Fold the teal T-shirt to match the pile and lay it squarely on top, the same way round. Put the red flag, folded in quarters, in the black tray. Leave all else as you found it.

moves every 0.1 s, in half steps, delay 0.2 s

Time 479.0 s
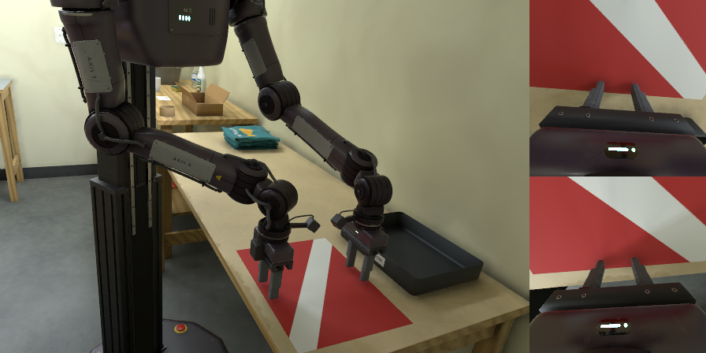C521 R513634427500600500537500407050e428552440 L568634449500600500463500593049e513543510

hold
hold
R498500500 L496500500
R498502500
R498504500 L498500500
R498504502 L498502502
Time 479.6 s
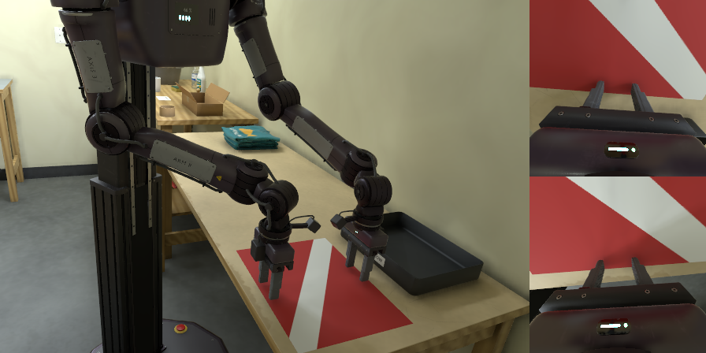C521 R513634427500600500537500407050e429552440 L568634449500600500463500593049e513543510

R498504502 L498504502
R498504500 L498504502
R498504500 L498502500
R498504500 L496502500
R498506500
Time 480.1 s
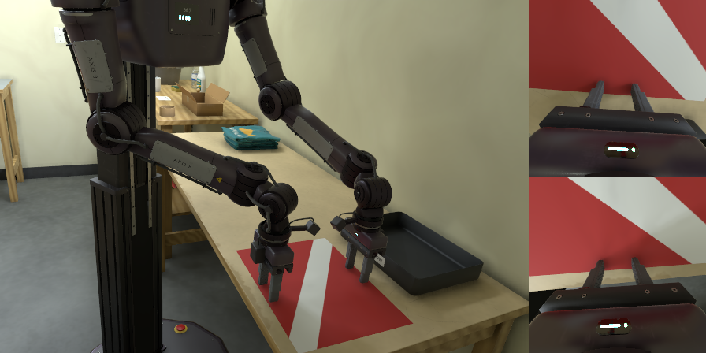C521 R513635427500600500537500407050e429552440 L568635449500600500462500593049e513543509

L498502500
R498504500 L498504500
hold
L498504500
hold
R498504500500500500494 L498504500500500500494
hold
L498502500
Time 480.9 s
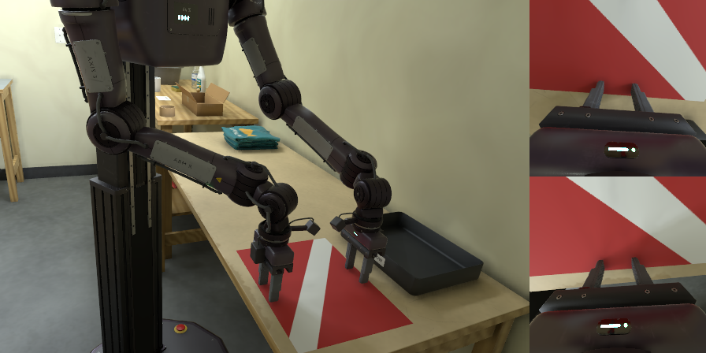C521 R513635427500600500537500407050e430551440 L568635449500600500462500593049e514542509

hold
hold
hold
R496502500500500500495 L498504502500500500496
hold
R496504500
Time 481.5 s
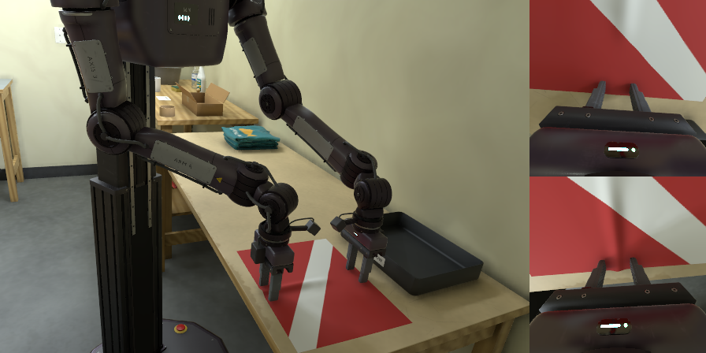C521 R513635427500600500537500407044e429551440 L568635449500600500462500593044e514542509

hold
R496504500500500500495 L498504502500500500494
hold
R496506500
L496502502
R496504500500500502495 L496502502500500500495
L498504502
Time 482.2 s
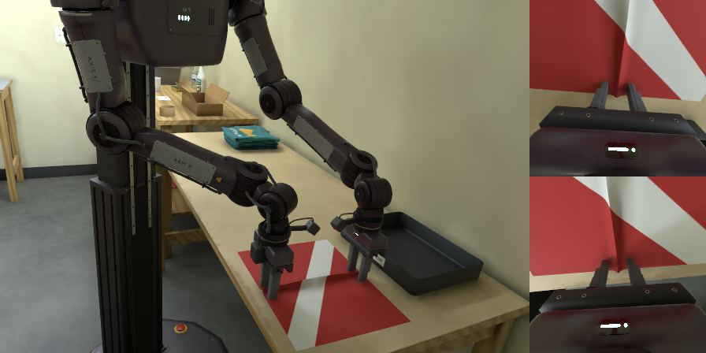C521 R513635427500600500537500407035e429551440 L568635449500600500463500593034e514542509

hold
hold
R496506502500500500494 L498504502500500500494
hold
R496504500
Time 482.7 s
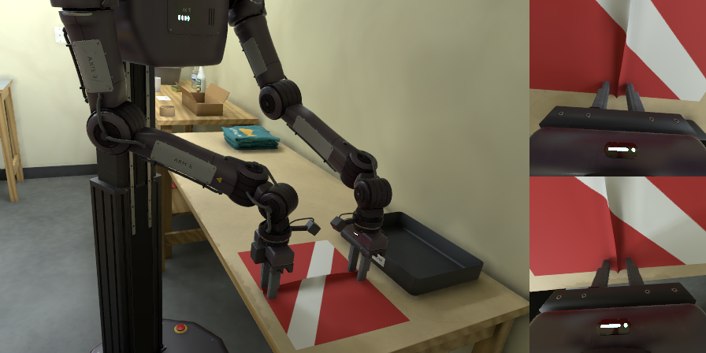C521 R513635427500600500537500407025e430551440 L568635449500600500463500593024e514542509

hold
R496504500500500500496 L498502502500500500495
hold
R496506500
L496504502
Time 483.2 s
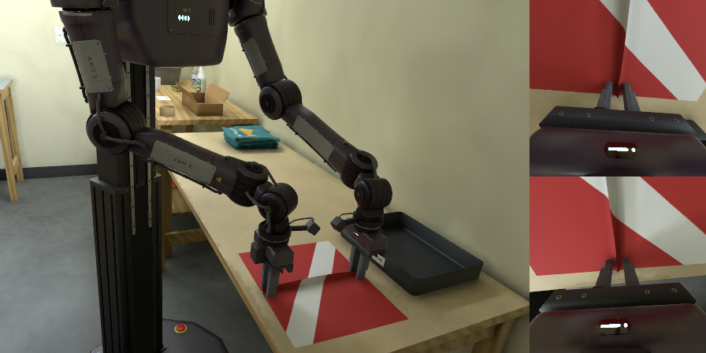C521 R513635427500600500537500407020e429552440 L568635449500600500463500593019e514542509

R496504500500500502494 L498504502500500500495
hold
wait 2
R496506500500500500493 L498504502500500500493
R496506500500500500493 L498504502500500500493
R496506500500500500495 L496504504500500500495
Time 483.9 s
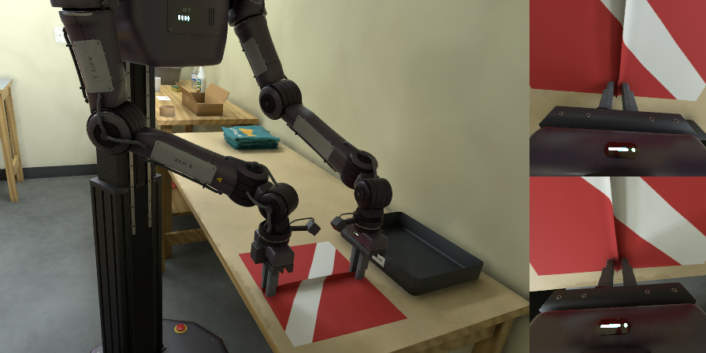C521 R513635427500600500537500407015e430551440 L568635449500600500463500593015e514542509

R496504500
hold
hold
R496506500
hold
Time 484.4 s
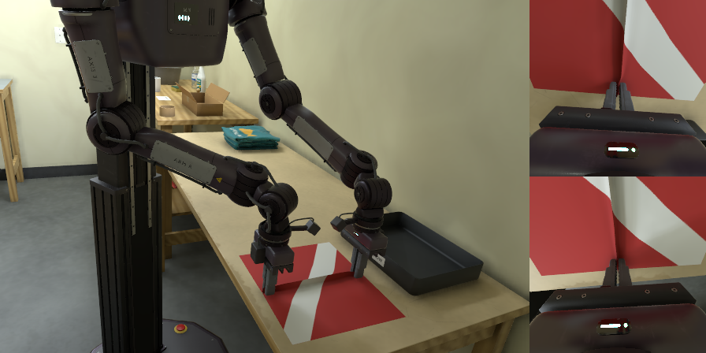C521 R513635427500600500538500407002e429551440 L568635449500600500463500593002e514542509

hold
L498506502
hold
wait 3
Re498502488
Re492502474
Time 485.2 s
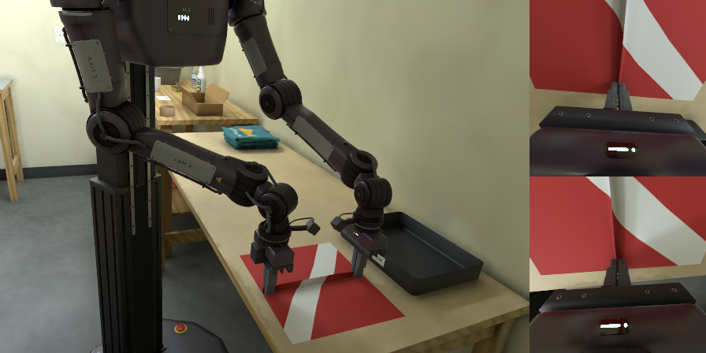C521 R513635427500600500538500407002e430551440 L568635449500600500463500593002e514542509

Re493502470
Re497502470
Re499500468
Re503500468
Re507498468
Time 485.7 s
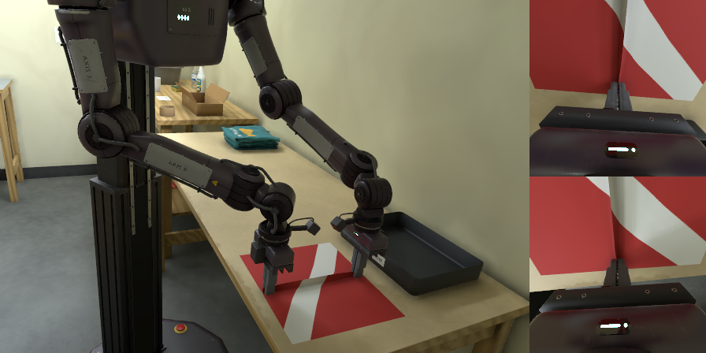C521 R513635427500600500537500407002e428552434 L568635449500600500462500593002e514542509

Re511496468
Re513494466
Re517494466
R496502500e517494470 L498504502
R496498500498500500500e508496482 L498498502498500498500
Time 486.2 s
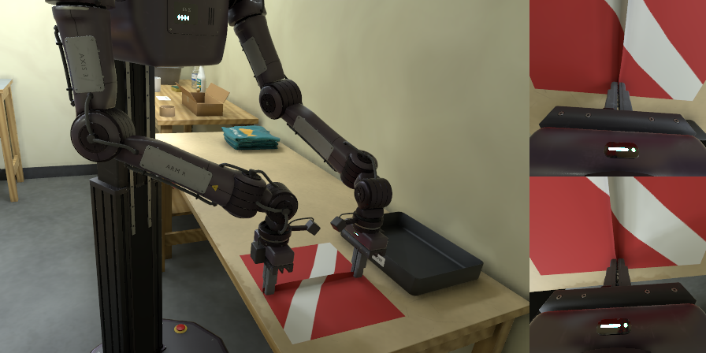C521 R513635427500600500538500407002e429551423 L568635449500600500462500593002e514542509

R498490500496500500500e498500492 L498490502496500498500
R498478500494500498500e494500496 L498480500494500498500
R498470500492500496500e492498494 L498470500492500496500
R496468498492500496500e492498492 L498466500490500496500
R498466496490502496500 L498464498490500496500
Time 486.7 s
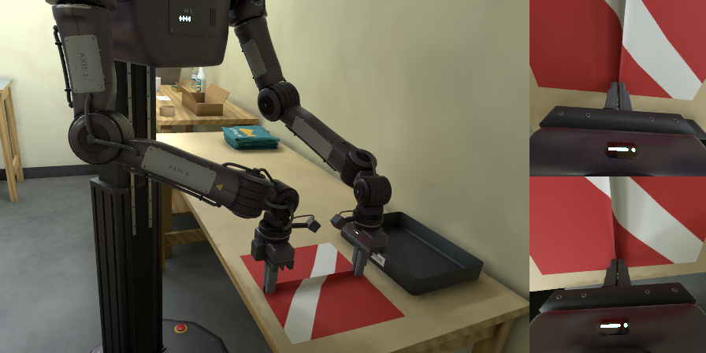C521 R514632427501600496537496407002e428551420 L568633449501600496463504593002e511545513

R500462496488500496500 L500460496490500496500
R502458494488500496500 L500458496488502496500
R500456494486500496500 L500456496486502496500
R498456494486500496500 L500456494486500494500
R500454496486500494500 L500454494486500494500
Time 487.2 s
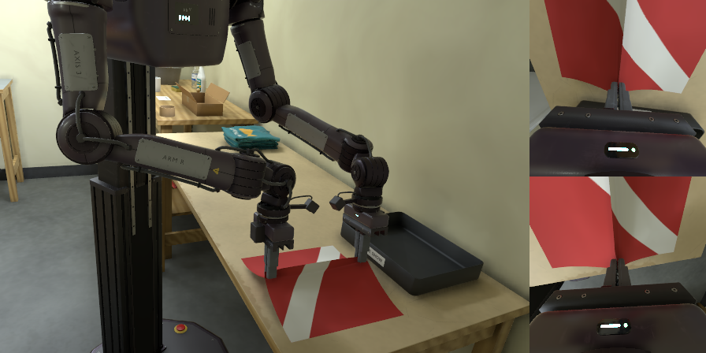C521 R514623426505599487537486408002e425550417 L568623448505599487464514592002e506547517

R502454494486500494500 L500454494486500494500
R502454490486500496500 L502454492488500496500
R502456488488500496500 L502456488488500496500
R504456486488500496500 L504456486488500496500
R504458484488500496500 L504458486488500496500
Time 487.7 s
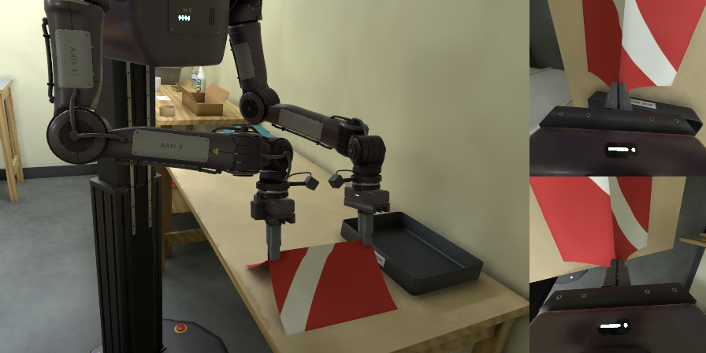C521 R514609424510596473536471411002e424549410 L569609446511596473465529589001e499550520

R504460484488500496500 L504460484488500496500
R504464484490500496500 L502462482490500496500e490500484
R504468484490500496500 L504466484490500496500
R504470484490500496500 L504470484490500496500
R504474486492502498500 L504472488492500496500
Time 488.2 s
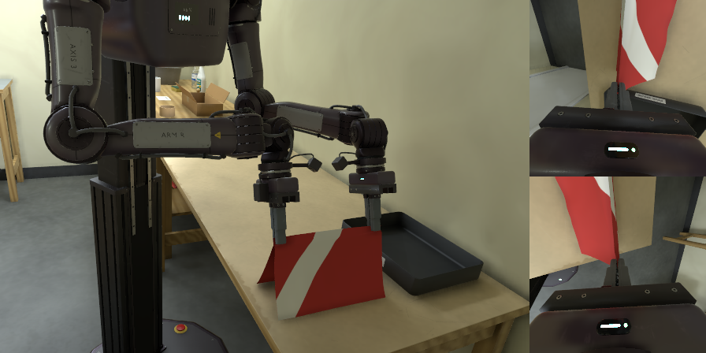C521 R516598419514592463534461415002e426547406 L571598441515592463466540585001e496550517

R502478490494500498500 L502476490494500498500
R502482494496500498500 L500482492496500498500
R500488494496500500500 L500488494496500498500
L500494498
hold
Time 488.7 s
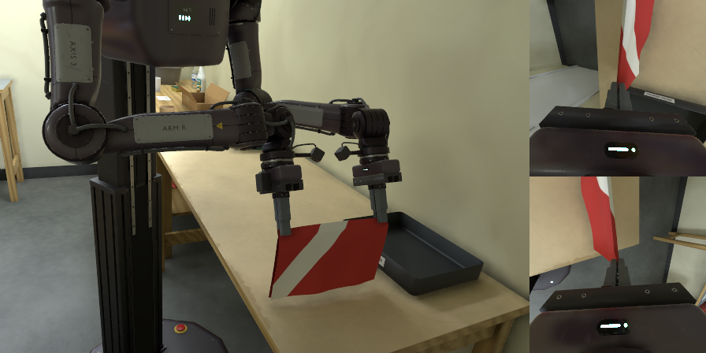C521 R517593416516589458533455417002e427546404 L572592438517589458467545583002e495550515

hold
hold
hold
R498498502500500498500
R498500502
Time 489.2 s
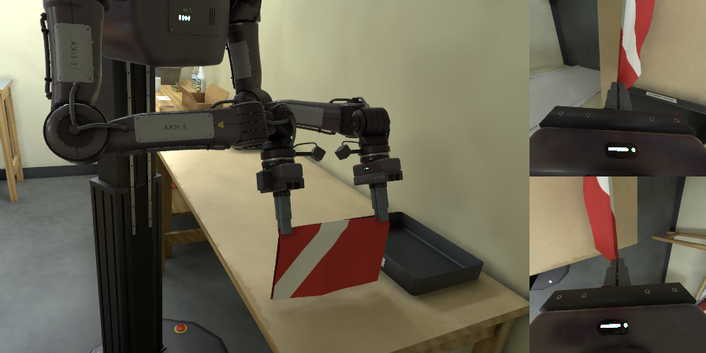C521 R518592416516589457533454418002e427546403 L572592438517589457467546583002e495550515

hold
hold
hold
hold
hold
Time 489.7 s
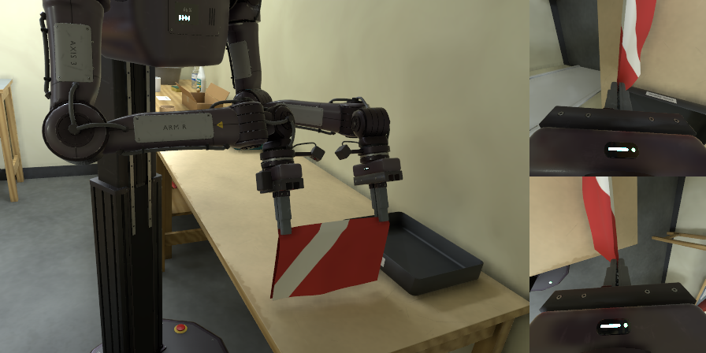C521 R518592416517589457533454417002e427546403 L572592438517589457467546583002e495550515

hold
R496502504 L496504504
R496508508 L496508506498500500500
R496512510498500500500 L496512508
R496514510496500498500 L496514512498500500500
R494516512 L494516514498500498500
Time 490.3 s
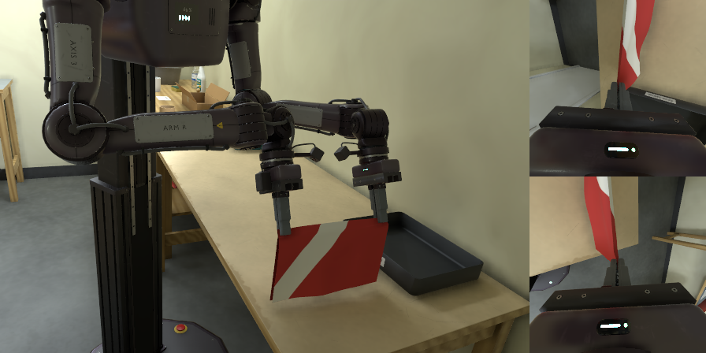C521 R517593416517589457533454417002e427546403 L572593438517589457467546582002e495550516

R494518516 L492518516498500498500
R492520520 L492520518
R490522522 L492522520
R488524524 L490524524
R488526526 L488524526
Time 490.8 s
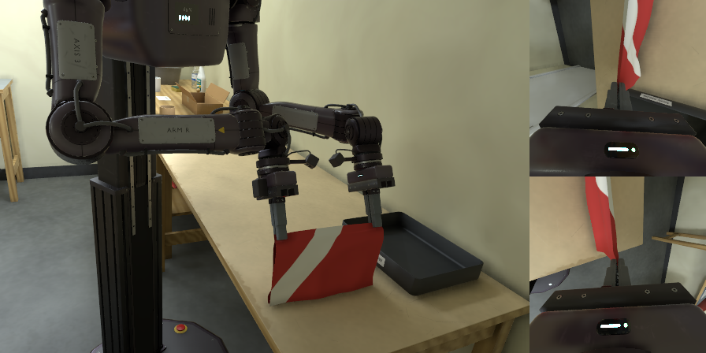C521 R516598420517588456533452418002e429544401 L571598442518588456468548582002e493551521

R487528530 L485526530
R485528532 L485528532
R485528534 L485530534e484502520
R485530534 L485530534
R485530534 L483530534
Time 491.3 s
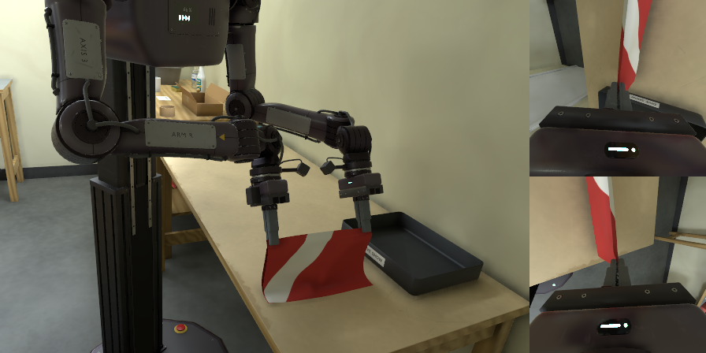C521 R513606428518588456533452418002e431544401 L568606450518588456468548582002e490552527

R485530534 L485530534
R485530534 L485530534
R483530532 L485530532
R485530530 L485530532
R485528530 L485528530
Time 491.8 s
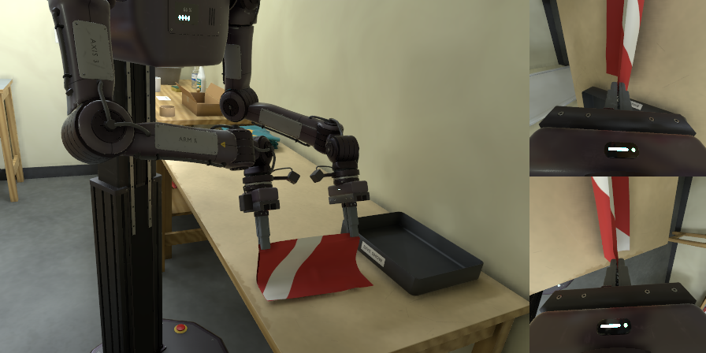C521 R509615437517588456533452418002e435544403 L564615459518588455468548582002e485552534

R485526530 L485528530e488500512
R487526530 L485526530
R487526528 L487524528
R487524528 L487522528
R488520526 L488520526
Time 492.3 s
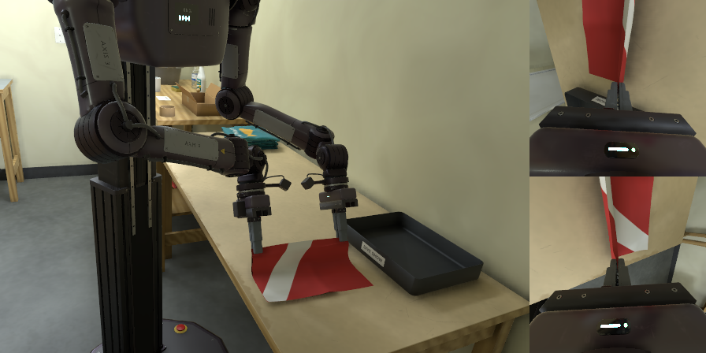C521 R506623445517588456532452418002e439545407 L560623467518588455468548581001e481552539

R488518526 L488518526
R486518524 L488518524
R488516524 L490516522
R490514520 L490512520
R492510518 L490510518
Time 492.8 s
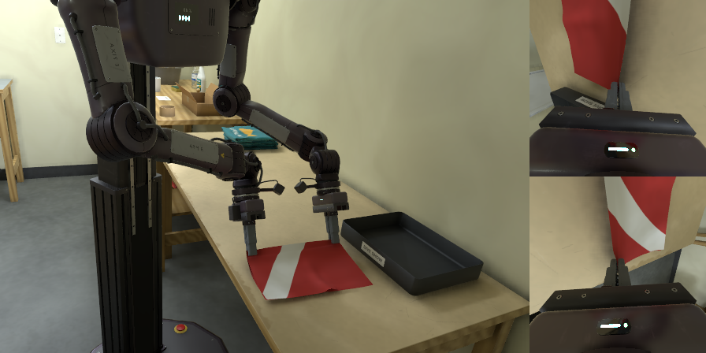C521 R503629453517588456533452418002e442546412 L558629475518588455467548581001e479551544

R490510516 L492508516
R492508514 L492508514
L494504508
R496500502
hold
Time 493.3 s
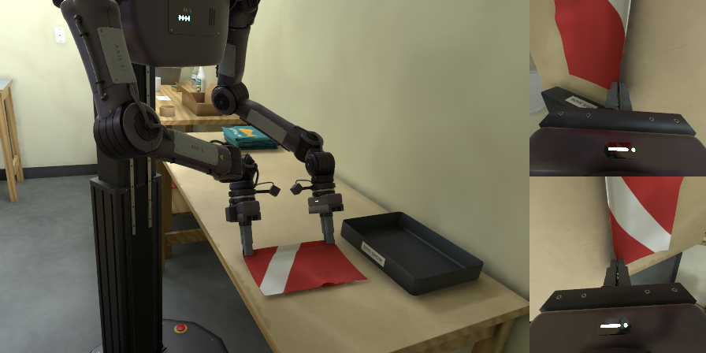C521 R501632458517588456533452418002e443546416 L556632480518588455468548582001e477550547

hold
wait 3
L498498498
hold
hold
hold
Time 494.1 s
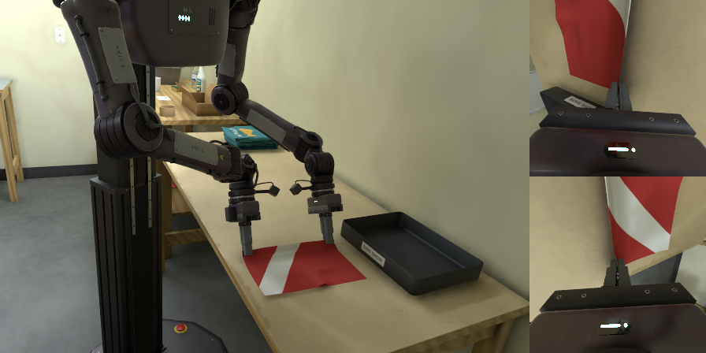C521 R501632458517588456533452418002e443547416 L556633480518588455468548582001e477550547

hold
R496498504 L494498506
R494498510 L492498512
R492500516502500500500 L492498516502500500500e494500500
R490500518 L492498518504500502500
R490498518502500500500 L490498518
R490498520504500502500 L490500520502500500500
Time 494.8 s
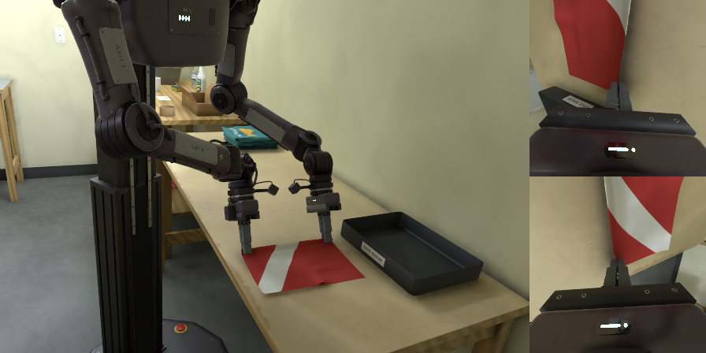C521 R500633461517588457533453418002e443547418 L554633483517588456467547582001e476550548

R492500520 L490500520504500500500
R492500518502500500500 L492498518
R490500516 L492498516502500502500
R492498512502498500500 L492498512
L496498506
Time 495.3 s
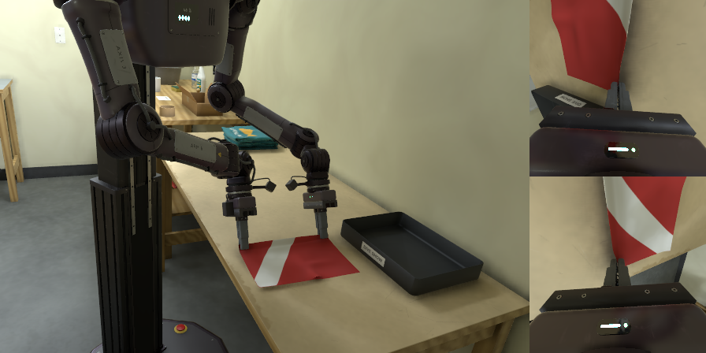C521 R498633466516589458533455417002e442548420 L553633487517589459467545583001e474549550

hold
R498500500
hold
R498498500
R498492494 L498492496
R500486490 L500486490
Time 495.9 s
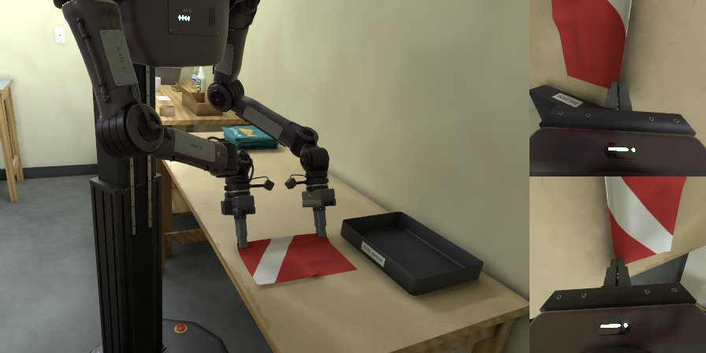C521 R497633467517590459534456417002e442548420 L552633489516590459466544583001e474549551

R504482484 L502480484
R506478480 L506476480
R506472476 L508472476
R509468472498502500500 L509468472e504506482
R511464468 L509462468500500498500e504506478
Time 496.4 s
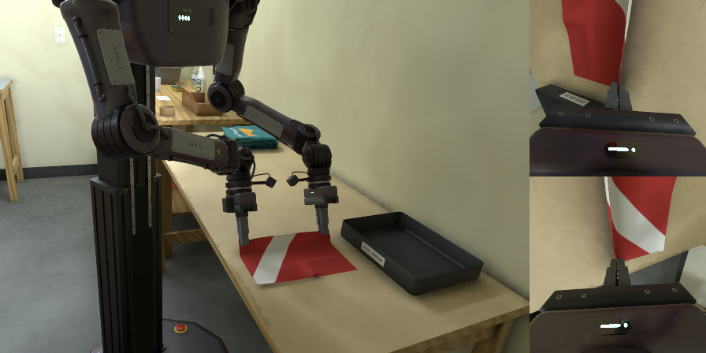C521 R498629464517590460534456417002e441547417 L553629486516590459467544583001e475549550

R511462464 L511460464
R511458462 L513458462
R513456460 L515456460
R515456456498500498500 L515454456498500500500
R515456454 L515454454
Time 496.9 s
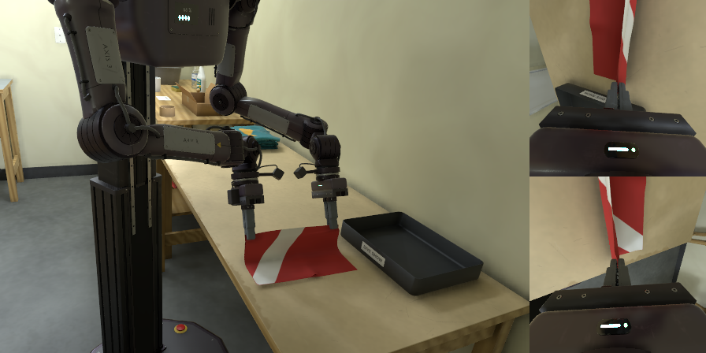C521 R502619455516590459533456417002e437547411 L557619477517590459467544583001e477550545

R517452454 L515452454e519506460
R515450452498500500500 L517448452e519506454
R515450450 L517448452500500498500e523504454
R517452452 L517450450
R517456452 L517456450498500500500
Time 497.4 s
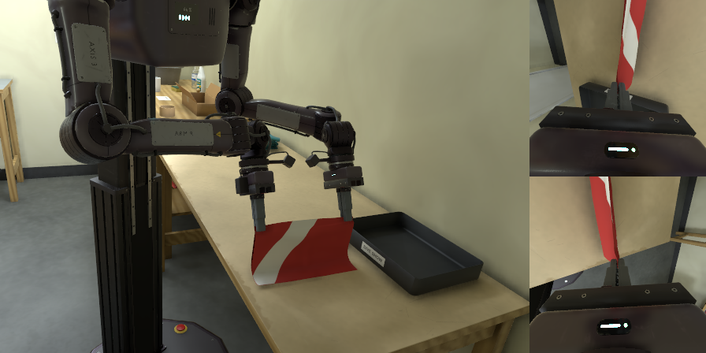C521 R507606443517589458533455417002e432546405 L562606465517589458467545583001e482552535

R517464452 L517464452
R515474452498500500500 L517474454
R515482454 L515482454
R515486456 L515486456
R515490458498502498500 L515488460
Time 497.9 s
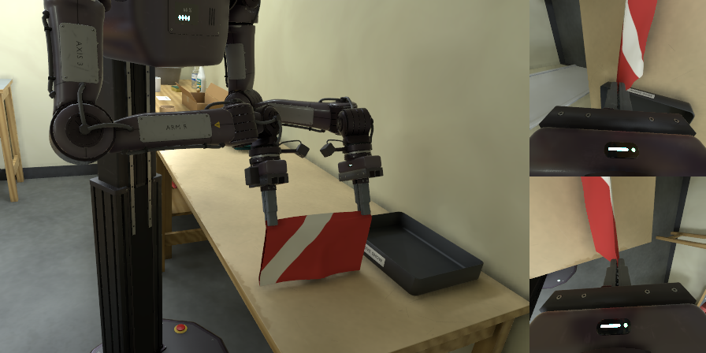C521 R512595429517589458533455417002e428546403 L567595451517589458467545583001e490552523

R513494464 L513492466
R511494470 L511494470
R508496476 L508496476
R504498482 L504496482
R502498492
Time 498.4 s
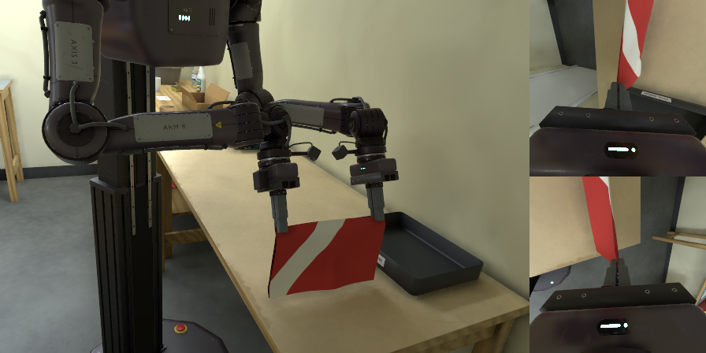C521 R517593418517589457532454417002e427545402 L572593440517589458467545583001e497550518

hold
L498498502
hold
R498498500
hold
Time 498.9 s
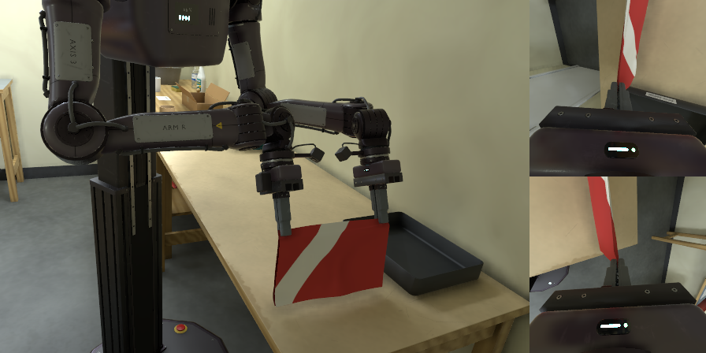C521 R518593416517589457532454418002e427545402 L572593438517589458467546583001e499550518

hold
hold
hold
hold
hold
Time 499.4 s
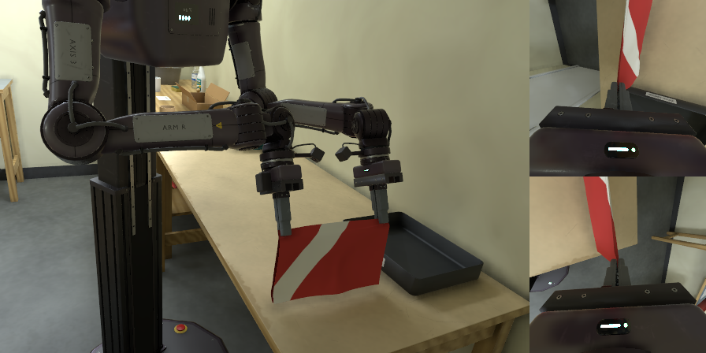C521 R518593416517589457532454418002e427545402 L572593438517589458467546583001e499550518

hold
R496508504 L498506502
R496516506500498500500 L496514506
R496518508 L496516510
R496516510 L496514510498498498500
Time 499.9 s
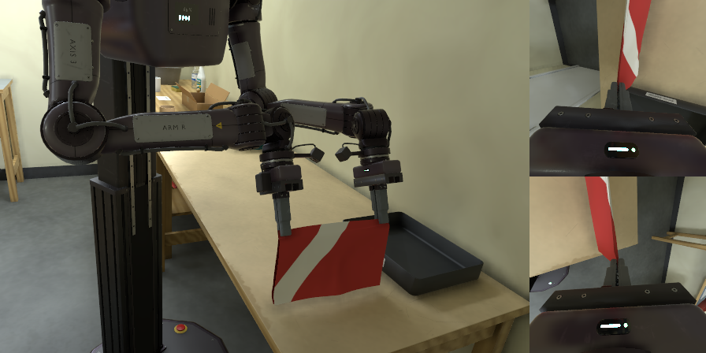C521 R517593416517589457532454417002e427545401 L572593438517589458467546583001e499550518

R494516512 L494514512
R492514514 L492514514498500500500
R492510516 L492510516e492504504
R492508518 L492508518e490504504
R492508520 L490506520
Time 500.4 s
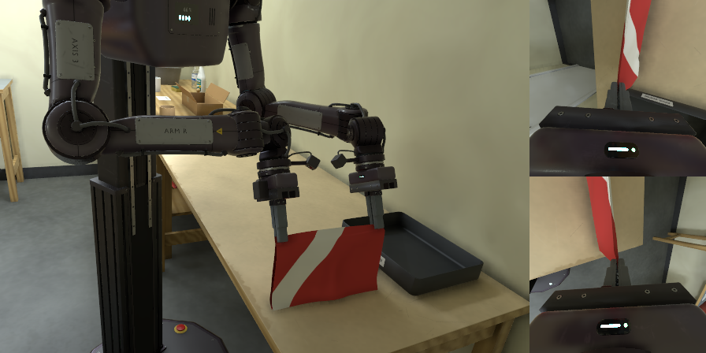C521 R516598419517589457533454418002e428544400 L571598441518589457467547582001e498550522

R490506524 L490506524
R488506526 L488508526
R487506528 L488508526
R488508526 L487508528
R487510528 L489508528
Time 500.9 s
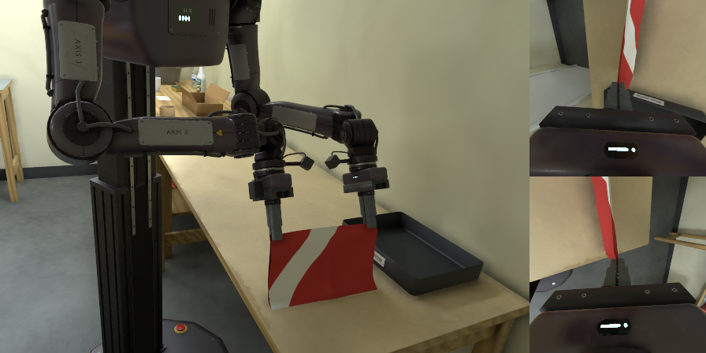C521 R514601424517589457533454418002e429545401 L569601446518588457467547582001e494551526

R487512530 L487510528
R487512530 L485512528
R485512528 L485514530
R485512528 L487514530
R485516528 L487514528e484500514
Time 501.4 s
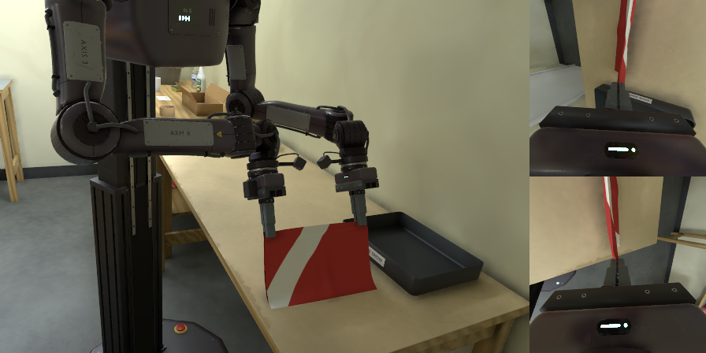C521 R511604432517589457533454418002e431545402 L566604454518588457467547582001e490552531

R487518528 L487518528
R487520528 L488520526
R487522528498500500500 L487522528498500498500
R488522526 L487522528
R488522526 L488522526
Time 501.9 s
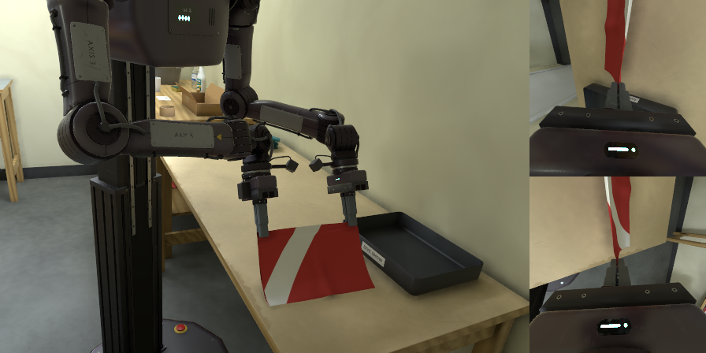C521 R508609440517589457533454418002e433545404 L563609462518588457467547582001e485552537

R488524524 L488522524
R488524524 L488522522498500500500
R488522522 L488524522
R490524520 L490524522
R490524520 L490524522
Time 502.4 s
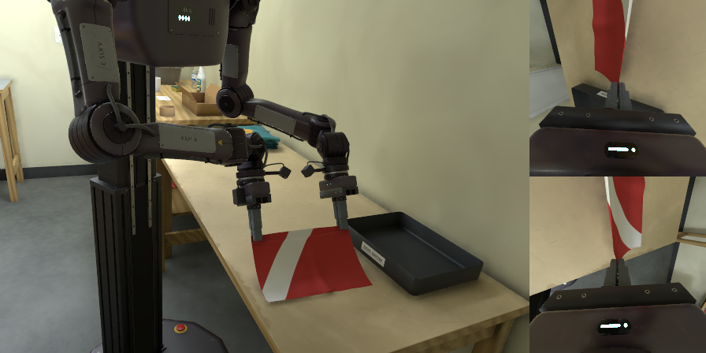C521 R505615447517588456533453418002e437545407 L560615469518588455467548581001e481551543

R490524522 L492524520
R490524520 L490524518e492498504
R490522518 L490522518
R490520518 L490520518
R490520518 L490520518
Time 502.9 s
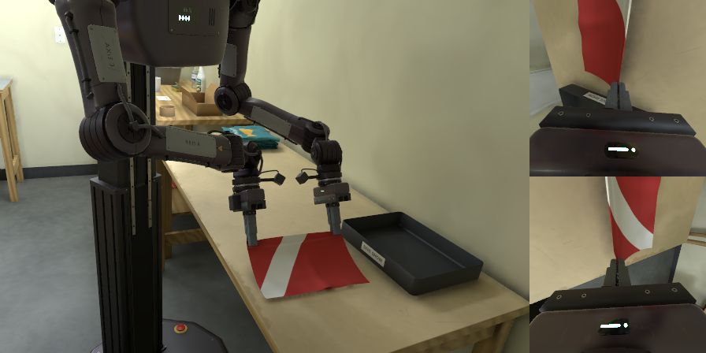C521 R503622453517588456533453418002e440546410 L558623475518588455467548581001e479550546

R490520518 L490520518
R490518518 L492518518
R492518518 L492516518
R492518516 L492516516
R492514514 L492514514
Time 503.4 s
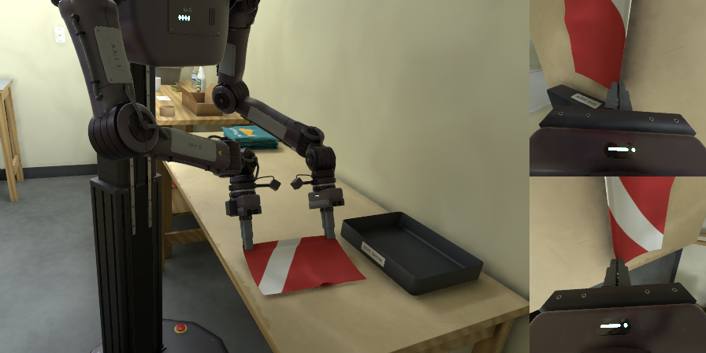C521 R501628458517588456533453418002e441546414 L556629480518588455467548581001e478549549

R492512512 L492512512
R494508508 L494508508
hold
hold
hold
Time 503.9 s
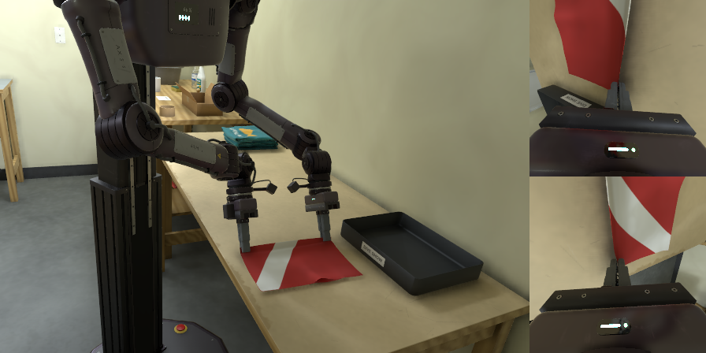C521 R499633462517588456533453418002e443547418 L554633484518588455467548581001e477549551

R498498498498500498500
hold
R498498500500500500524 L498498500500500500524
hold
hold
hold
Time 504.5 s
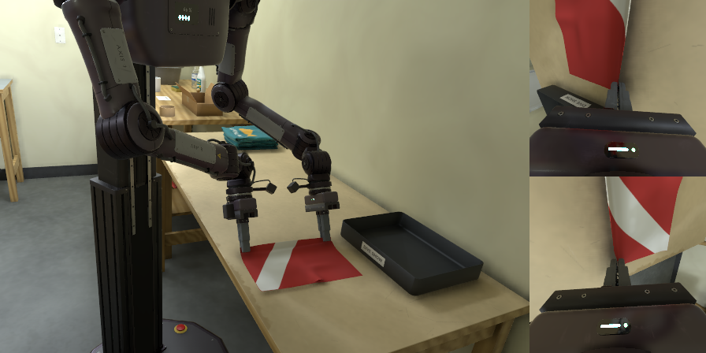C521 R499632462518588456533452419002e443547418 L554633484518588455467548581001e477549551

hold
hold
hold
hold
R496500504 L496498504
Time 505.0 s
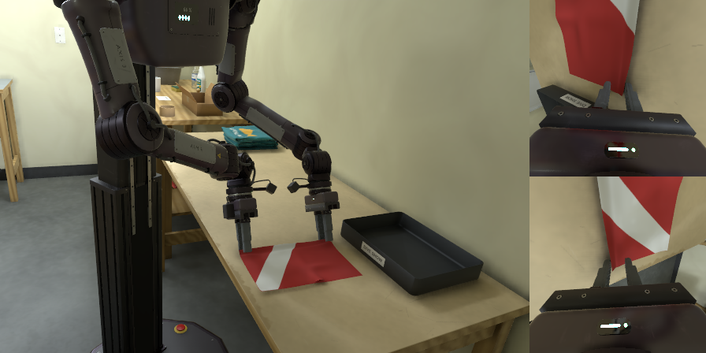C521 R499632462518588456533452419026e443547418 L554633484518588455467548581025e477549551

R494500512 L492498512
R490498520 L490496520502500500500
R488496524 L488496524
R488496526502500500500 L488494526502500500500e486496510
R490494524 L488490524
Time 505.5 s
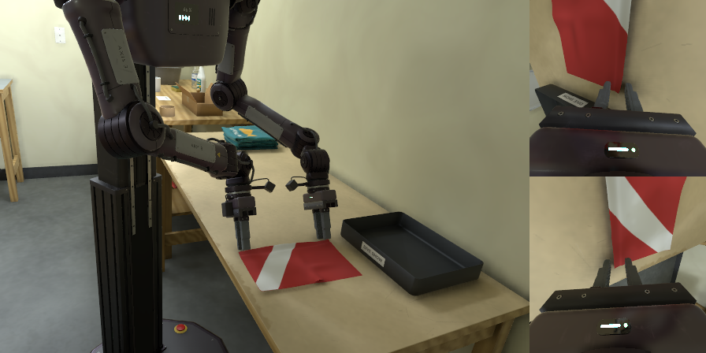C521 R498632465518588456533452419026e443547420 L553632487518588456467547582025e476548552

R490490518504500500500 L488490518504500500500
R492488512508500502500 L494486512510500502500
R494480506512500504500 L496476506514500506500
R496466504516500506500 L496464502516500506500
R496454504518500506500 L496454504518500506500
